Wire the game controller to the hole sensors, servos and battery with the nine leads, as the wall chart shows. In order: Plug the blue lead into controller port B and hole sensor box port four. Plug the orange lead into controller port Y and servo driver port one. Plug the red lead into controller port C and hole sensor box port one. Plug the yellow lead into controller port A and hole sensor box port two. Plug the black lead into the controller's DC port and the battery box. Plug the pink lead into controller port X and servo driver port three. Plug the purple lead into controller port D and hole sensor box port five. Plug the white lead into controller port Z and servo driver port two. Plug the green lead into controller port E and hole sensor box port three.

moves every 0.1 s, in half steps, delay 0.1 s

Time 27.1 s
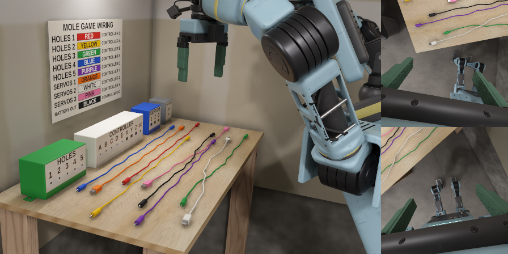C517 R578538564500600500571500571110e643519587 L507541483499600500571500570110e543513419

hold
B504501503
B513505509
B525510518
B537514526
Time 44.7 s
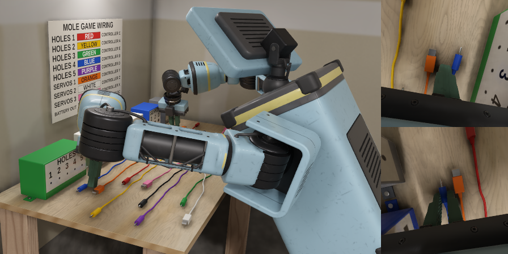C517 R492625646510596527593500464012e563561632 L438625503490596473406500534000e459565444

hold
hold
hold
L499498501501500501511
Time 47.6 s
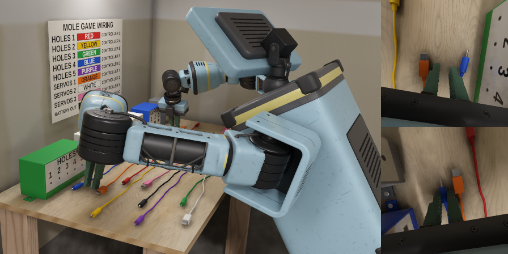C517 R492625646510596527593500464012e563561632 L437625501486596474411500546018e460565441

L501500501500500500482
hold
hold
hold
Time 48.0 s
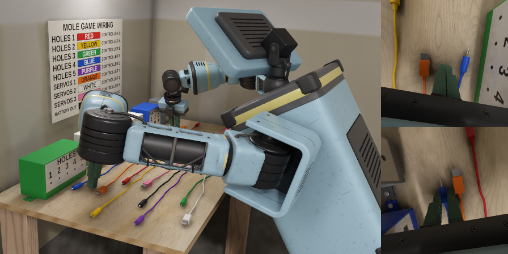C517 R492625646510596527593500464012e563561632 L438624502486596474411500546000e460565441

hold
hold
L500500500500500500523
hold
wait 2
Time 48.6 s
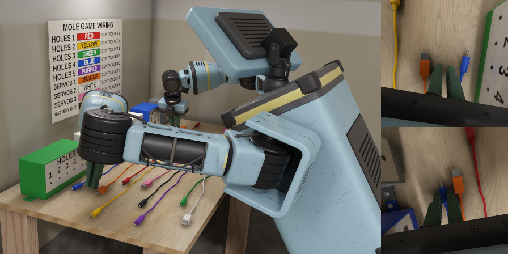C517 R492625646510596527593500464012e563561632 L438624502486596474411500546016e460565441

hold
hold
L497498503500500503511
L495490506504500507500e503486497
L489482512509500514500
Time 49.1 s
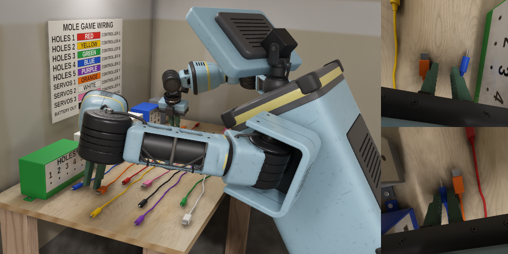C517 R492625646510596527593500464012e563561632 L437624502485596474411499546030e460565441

L485474516511500521500
L485470519512500525500
L484466520514500526500
L484470518512500522500
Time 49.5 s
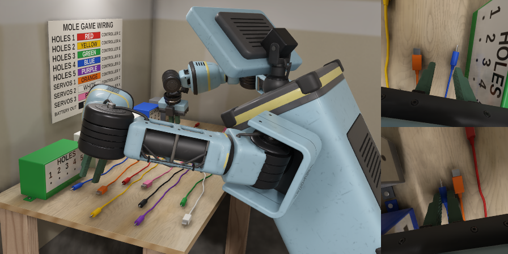C517 R492625646510596527593500464012e563561632 L435619505472594481413483545034e460562440

L488478513509500517500
L492486509506500511500
hold
hold
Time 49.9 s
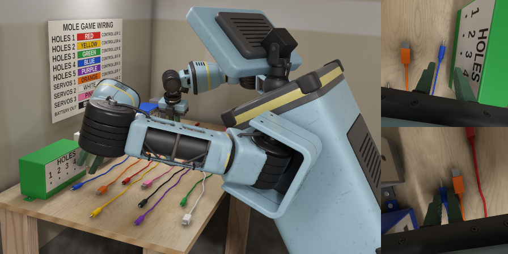C517 R492625646510596527593500464012e563561632 L432614508459590488416468543034e461560439

L500500500
hold
L500504497500500500489
L497514494500500497500
L497526492500498497487
L495532490500498497500
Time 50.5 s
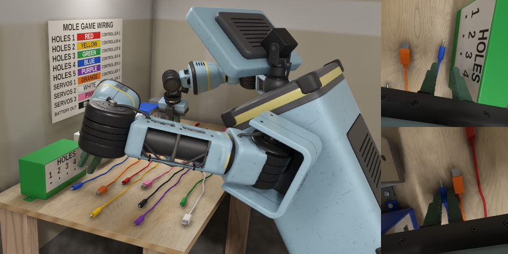C517 R492625646510596527593500464012e563561632 L432615507459591488416468543023e461561438

L498534490498500496500
L501528490497500494500
L507520490494500489500
L515512490489500482500
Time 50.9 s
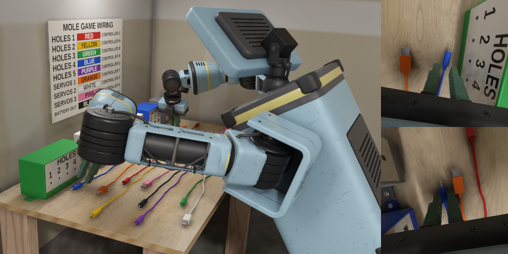C517 R492625646511596527593500464012e563561632 L431622505462592487415471543018e460564437

L521508489486500476500
L522506488486500474500
L520506491488500475500
L514504494489500482500
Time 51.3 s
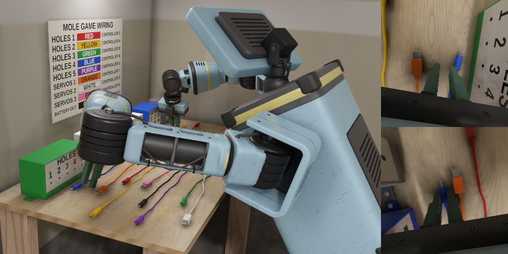C517 R492625646510596527593500464012e563561632 L435624503476595480412487545018e460565440

L510504495493500490500
hold
hold
L500500500500500500482
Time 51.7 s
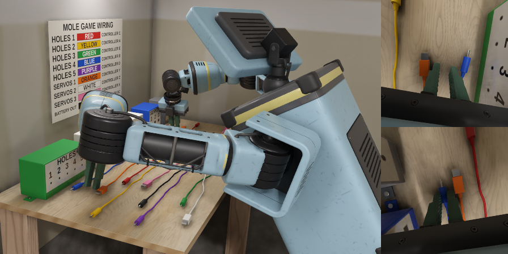C517 R492625646510596527593500464012e563561632 L438625502487596474411500545018e460565442

hold
hold
hold
hold
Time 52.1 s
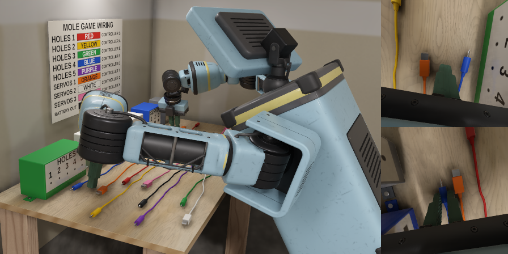C517 R492625646510596527593500464012e563561632 L438625501487596474411500545000e460565442

hold
L499500501500500500523
hold
L500500500
hold
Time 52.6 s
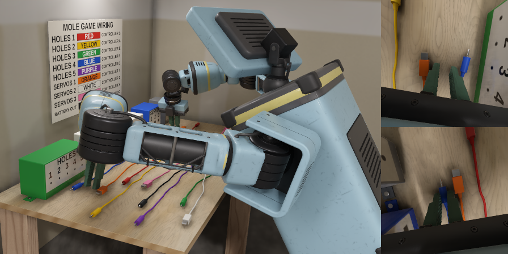C517 R492625646510596527593500464012e563561632 L438625502487596474411500545023e460565442

L499496501501500501511
L495490506504500507500e503486497
L489482512509500514500
L485472516511500521500
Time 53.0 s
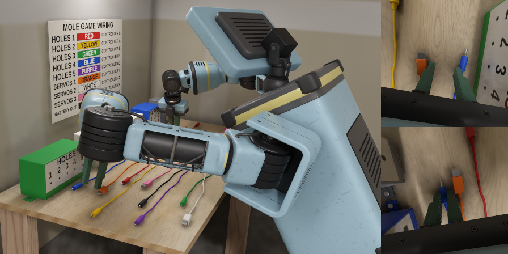C517 R492625646511596527593500464012e563561632 L437623502483596476411495545034e460564441

L484468518512500522500
L485466519514500524500
L485470516511500521500
L488478513508500515500
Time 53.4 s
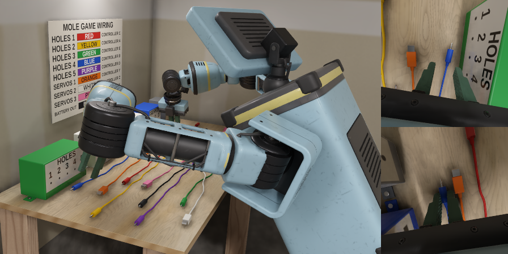C517 R492625646510596527593500464012e563561632 L433616506467593484413476544034e461561439

L493486510506500511500
hold
hold
hold
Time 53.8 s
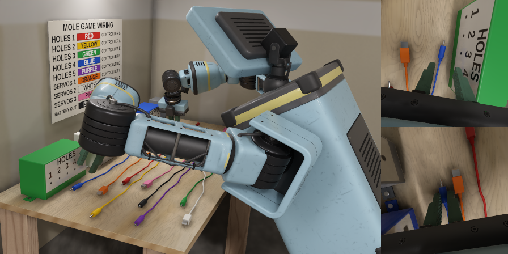C517 R492625646510596527593500464012e563561632 L432614508461591487415469543034e461560439

L497510497500500500489
L496522493
L495530490499498499500
L495534490499498499495
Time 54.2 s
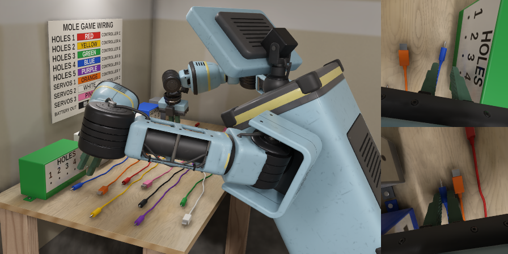C517 R492625646510596527593500464012e563561632 L432617507461591487415469543023e461561438

L497532492497500497500
L503524491496500493500
L511516491492500485500
L518510489488500478500
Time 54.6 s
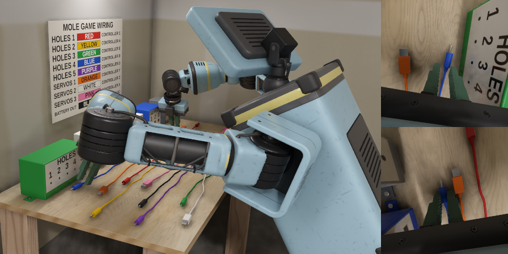C517 R492625646510596527593500464012e563561632 L432623504465592484413474543018e460564438

L522508488488500475500
L522506488488500475500
L517504491489500479500
L511504494492500485500
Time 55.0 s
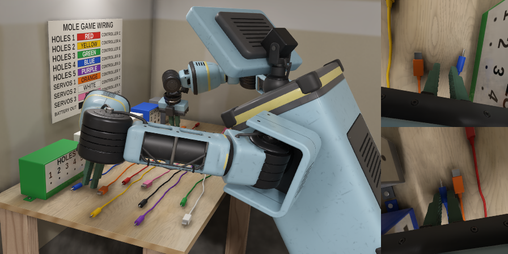C517 R492625646510596527593500464012e563561632 L436624502482595476411494544018e460565440

hold
hold
hold
L500500500500500500482
hold
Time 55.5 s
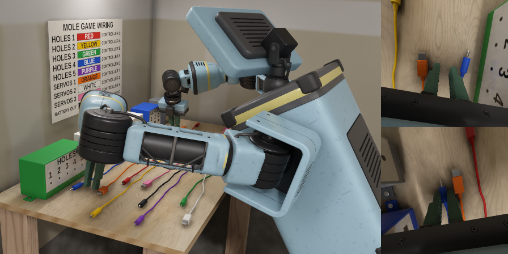C517 R492625646510596527593500464012e563561632 L437625501487596474410500545018e460565442

hold
hold
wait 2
L500492500500500500519
L499484501499500501500e503482503
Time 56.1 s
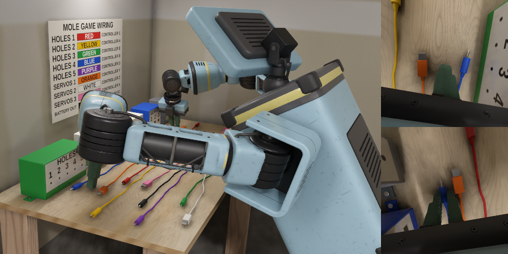C517 R492625646510596527593500464012e563561632 L437625501487596474410500545000e460565441

L493480504502500507500e503482503
L489480509507500512500
L482484513512502519500
L476490516514502526500
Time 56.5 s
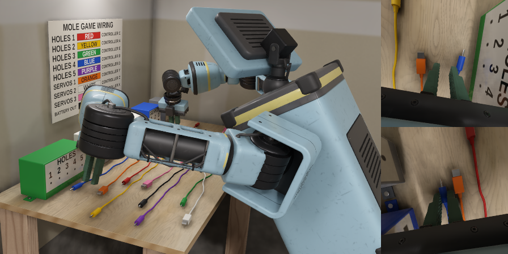C517 R492625646510596527593500464012e563561632 L436621502482595476411494545019e460562441

L476494516514502526500
L479496513514500524500
L488500507508500515500
L493506502503500506500
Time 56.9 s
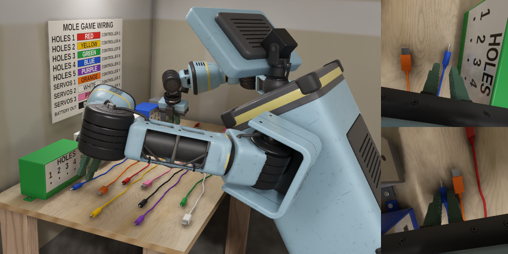C517 R492625646510596527593500464012e563561632 L431619505464592485414473544019e461562438

L497514497501500501500
L497520494
L497518494
L497512497
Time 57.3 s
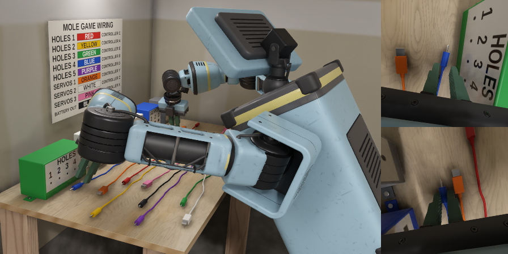C517 R492625646510596527593500464012e563561632 L430622505461591487415470543019e461563437

L499508499
hold
hold
hold
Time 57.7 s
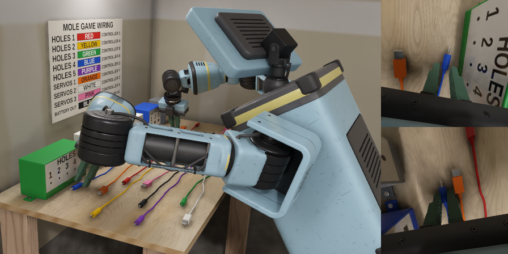C517 R492625646510596527593500464012e563561632 L430624505461591487415470543019e460564437

L504500498497500494496
L510502495494500489500
L517504491491500483500
L521506489488500478500
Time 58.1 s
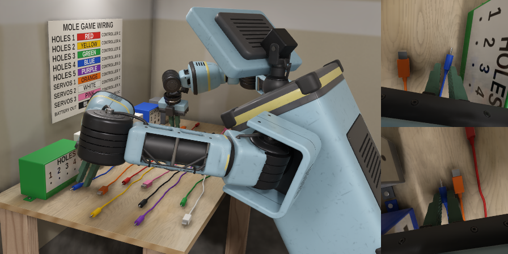C517 R492625646510596527593500464012e563561632 L431623504466593484414476544015e460564437

L522508488485500475500
L524508489485500475500
L520512491489500479500
L512512493494500486500
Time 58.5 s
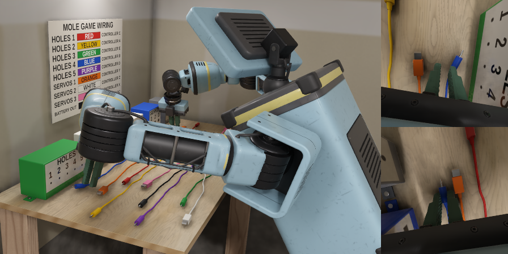C517 R492625646510596527593500464012e563561632 L436623502482595476411495546015e460564441

hold
L503514497498500496485
hold
hold
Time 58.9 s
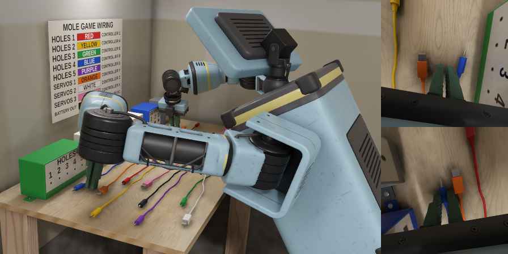C517 R492625646511596527593500464012e563561632 L437625501486596474411500545000e460565441

hold
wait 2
L499490501500500500520
L497482500e503484500
L490480502503500508500
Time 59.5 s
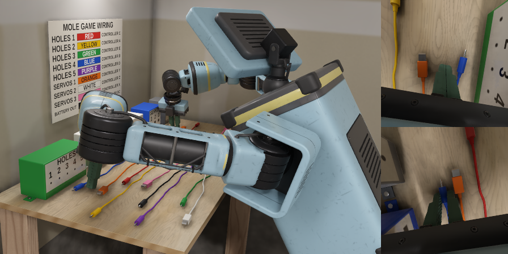C517 R492625646511596527593500464012e563561632 L437624501487596474411500545006e460565441

L483484506509500517500
L475488509514500524500
L471492508514500526500
L476498505512500522500
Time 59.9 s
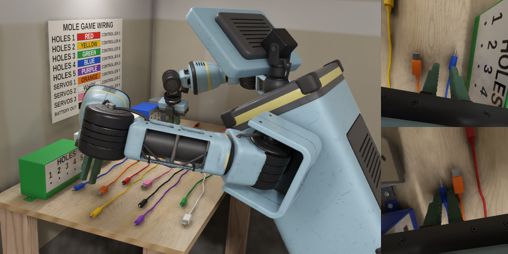C517 R492625646511596527593500464012e563561632 L434620502476595479412487545020e461562439

L483502503508500515500
L490512499
L496520496501500501500
L497520494
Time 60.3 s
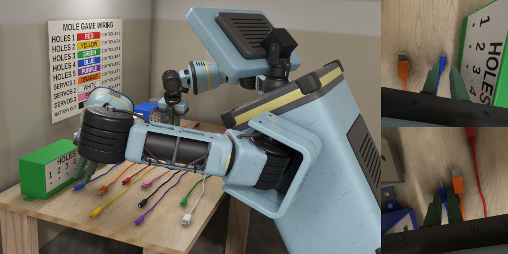C517 R492625646511596527593500464012e563561632 L430621503464592485414474544020e461563436

L497514497
L499508499
hold
hold
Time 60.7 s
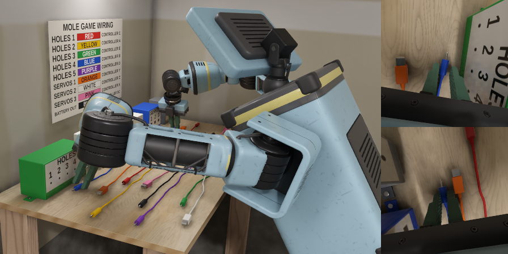C517 R492625646510596527593500464012e563561632 L430624502464592485414474544020e461565436

L503504497497500494497
L507506493495500490500
L512506490491500486500
L519506488488500481500
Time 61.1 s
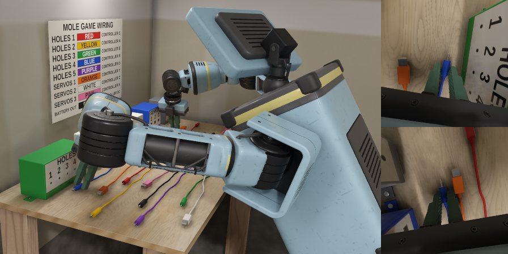C517 R492625646511596527593500464012e563561632 L430624501469593483413479544017e461565436

L522506488486500476500
L522506491488500478500
L518506492491500483500
L514504494494500489500
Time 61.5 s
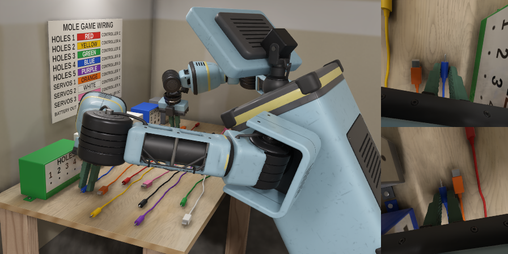C517 R492625646511596527593500464012e563561632 L435625499483595475411496545017e460565439

hold
L503504500499500499483
hold
hold
hold
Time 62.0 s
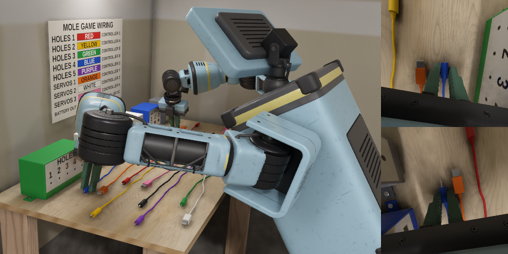C517 R492625646510596527593500464012e563561632 L436625499487595473411500545017e460565439

hold
hold
L497502500
hold
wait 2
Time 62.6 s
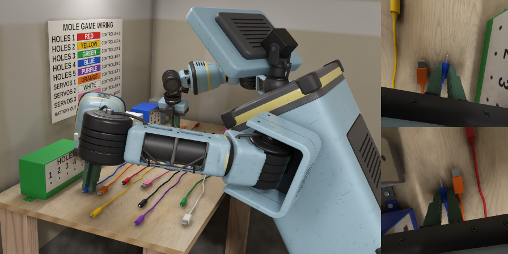C517 R492625646510596527593500464012e563561632 L436625498487595473411501545012e460565439

R499490501 L497492500
R500478500 L497480500
R497460494500496500500 L500460503501504501500e504478498
R494448483500492503500 L502446504500508500500e506472500
R486444465499482504500e503468491 L503444506500516500500e504472501
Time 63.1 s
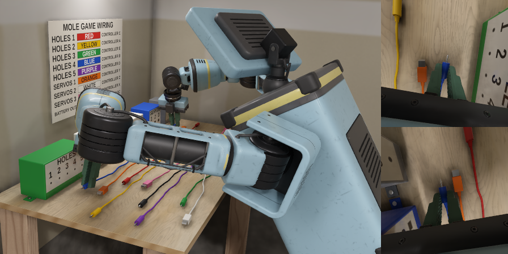C517 R492621646510596527594500465012e563559632 L436621499487596474411500546012e460563439

R478448447497474503500e498466487 L506448508500524500500
R472456433497468503500 L506456508500528500500
R469470425497466503500 L506470508500532500500
R469484419497464506500 L503484508500534500500
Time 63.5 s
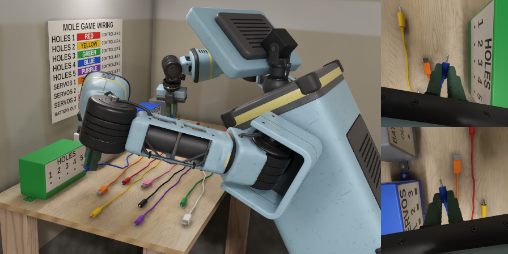C517 R488610635503596527598502483012e563553630 L437610500483596477420500560012e462558439

R467494415497464506500 L502494507499534499500
R467500415496464504500e480494484 L502500504499532499500
R466504413496464504500e477494481 L502504504500532500500
R467504412497464506500e472498480 L502504504500534500500
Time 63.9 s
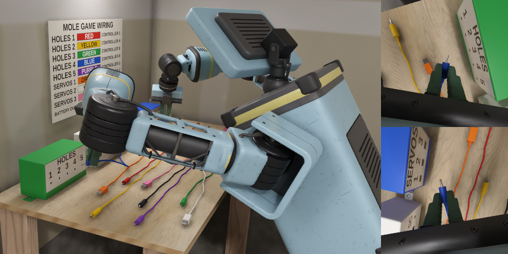C517 R481607617492597525599506510012e559551627 L438607502478596481438501579012e462557437

R467504412496464504500e471502478 L500504506500534500500
R466504413496464504500e468504476 L502504507501532499500
R466504413497464506500e469502474 L503504506501532499500
R467502412497464506500e468504473 L503504506500534500500
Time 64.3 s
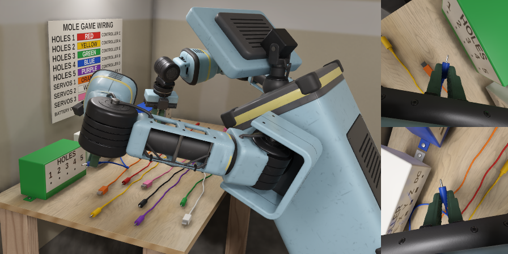C517 R473608597483597519592509537012e552551622 L438608503474596488460500592012e462558434

R469502410496464504500e465508470 L503504506500534500500
R467504412496466504500e468504467 L503504506500534500500
R467504412496466507500 L502504504500532500500
R467502412497464506500 L502504504499532499500
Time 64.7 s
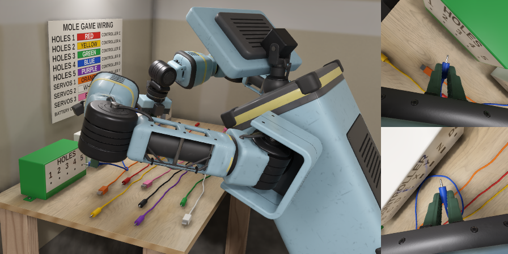C517 R466609577475596511579514560012e545552615 L439609504472596496485500599012e463559431

R469504410496464504500 L504504507499534499500
R469502410496464504500 L503502506501534499500
R469504413497464506500e469510457 L503502506501532499500
R469506427497466506500e472510460 L497506506500532500500
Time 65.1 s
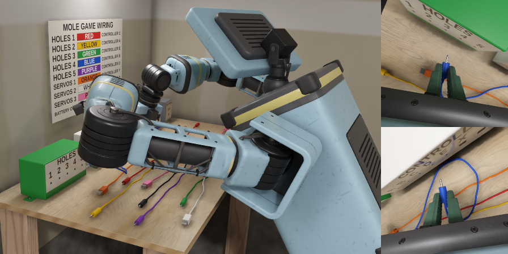C517 R460610557470595500559518579012e537555606 L439610505472596503511500599012e463561428

R470510444497468506500 L492510509500530500500
R475512468496476504500 L489512509500522500500
R481508488497484503500 L489508506500514500500
R490504499 L494504503
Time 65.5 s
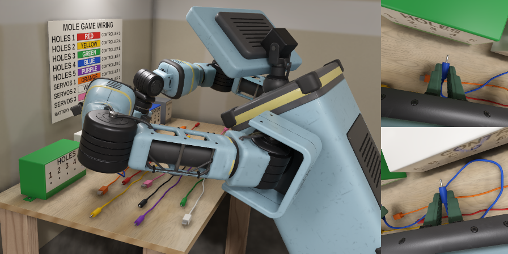C517 R453611545468594491538522590012e532559599 L438612507474596509532500595012e463563427

hold
L500500500
hold
hold
R496506504 L493506502
